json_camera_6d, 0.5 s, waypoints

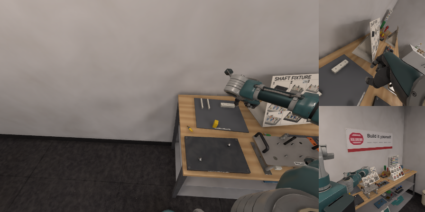R 429 -11 673, 14 51 85, 98 -18 -5, 19, tips 15 23 125, 16 71 125, 6 43 74, -10 40 67, -21 39 60. Base. Head -20 47. Camera 663, 0 -68 -73
{"arm": {"position": [0.429, -0.011, 0.673], "rotation": [-0.124, -0.844, 0.522, 0.983, -0.178, -0.054], "gripper": 0.019, "thumb": [0.015, 0.023, 0.125], "index": [0.016, 0.071, 0.125], "middle": [0.006, 0.043, 0.074], "ring": [-0.010, 0.040, 0.067], "little": [-0.021, 0.039, 0.060]}, "base": [0.000, 0.000, 0.000], "head": [-0.349, 0.820]}

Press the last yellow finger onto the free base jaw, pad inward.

{"arm": {"position": [0.342, 0.052, 0.709], "rotation": [0.281, -0.524, 0.804, 0.958, 0.205, -0.202], "gripper": 0.020, "thumb": [0.015, 0.022, 0.124], "index": [0.015, 0.071, 0.125], "middle": [0.006, 0.044, 0.074], "ring": [-0.010, 0.040, 0.067], "little": [-0.021, 0.039, 0.059]}, "base": [0.000, 0.000, 0.000], "head": [-0.348, 0.820]}
